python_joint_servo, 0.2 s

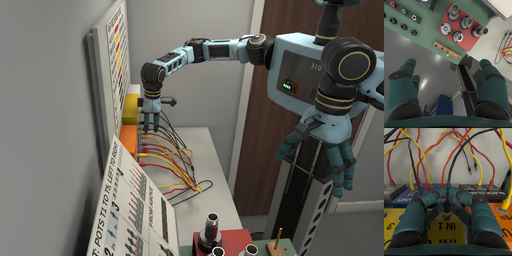R joints 62 68 -67 99 77 -86 -33, 479 -367 1089, 5 -2 -100, 48 88 0, 1, tips 19 -9 130, 19 8 130, -19 10 130, -19 -14 130. L joints 91 53 -65 97 -86 116 -46, 471 271 1305, 0 0 -100, 0 -100 0, 112, tips 19 66 131, 19 -66 131, -19 -66 131, -19 66 131. Torso joints 888. Base. Camera 952 484 1646, -54 -68 -49, -80 60 5
right.servo_j([1.077, 1.193, -1.175, 1.720, 1.341, -1.497, -0.573])
right.gripper.move(0.001)
right.move_thumb(0.019, -0.009, 0.130)
right.move_index(0.019, 0.008, 0.130)
right.move_middle(-0.019, 0.010, 0.130)
right.move_ring(-0.019, -0.014, 0.130)
left.servo_j([1.594, 0.934, -1.137, 1.687, -1.499, 2.018, -0.798])
left.gripper.move(0.112)
left.move_thumb(0.019, 0.066, 0.131)
left.move_index(0.019, -0.066, 0.131)
left.move_middle(-0.019, -0.066, 0.131)
left.move_ring(-0.019, 0.066, 0.131)
torso.move(0.888)
base.move(0.000, 0.000, 0.000)

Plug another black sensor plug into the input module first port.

right.servo_j([1.079, 1.185, -1.175, 1.702, 1.339, -1.498, -0.582])
right.gripper.move(0.000)
right.move_thumb(0.019, 0.006, 0.123)
right.move_index(0.019, -0.013, 0.118)
right.move_middle(-0.019, -0.012, 0.118)
right.move_ring(-0.019, 0.008, 0.119)
left.servo_j([1.594, 0.931, -1.138, 1.684, -1.500, 2.018, -0.798])
